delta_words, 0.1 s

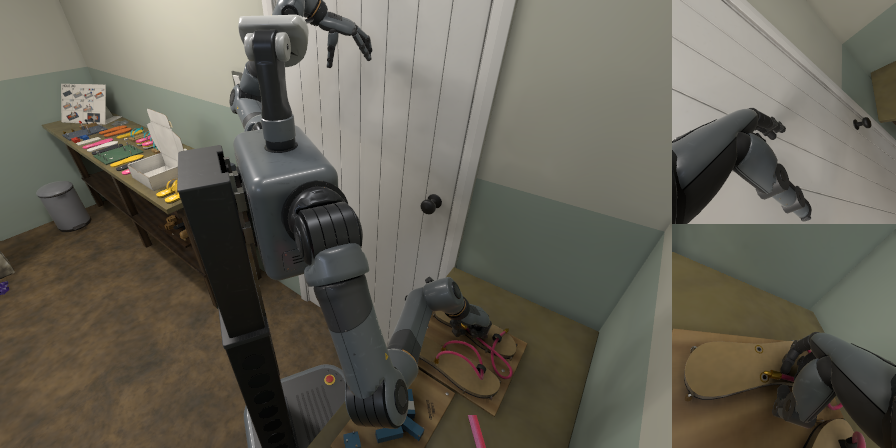R 350 831 609, 2 100 -4, 99 -1 14, 7, tips 17 30 108, 25 63 109, 6 44 75, -13 40 67. L 32 189 1116, 19 95 27, -98 19 2, 96, tips 17 13 122, 29 -106 123, 6 -107 125, -18 -107 121. Base. Camera 848, -2 58 81, 100 3 0

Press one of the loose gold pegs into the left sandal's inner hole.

R right 0 close 5t500504500i500496500m500500500r500501500 L right 0 B500500500
